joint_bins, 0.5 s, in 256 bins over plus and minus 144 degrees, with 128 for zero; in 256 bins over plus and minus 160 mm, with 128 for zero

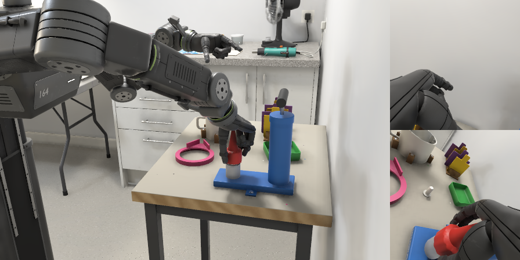R joints 103 22 -123 92 -86 26 -169, 546 6 921, 0 0 -100, 53 85 0, 46, tips 12 9 104, 20 68 106, 5 68 106, -8 34 52, -18 33 47. L joints -2 43 19 139 47 -56 75, 481 262 1105, 55 -71 -43, -83 -51 -22, 61, tips 13 11 103, 13 -89 104, 5 -36 63, -8 -34 56, -18 -33 51. Torso joints 720. Base. Camera 656 -796 1292, -23 91 -36, 97 23 -3

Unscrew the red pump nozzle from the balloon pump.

124 124 135 134 96 158 192 140 128 128 128 128 128 128 128 128 128 127 129 129 128 127 129 128 128 128 128 128 128 128 192 128 128 128 128 128 128 128 128 128 128 128 128 128 128 128 129 128 128 128
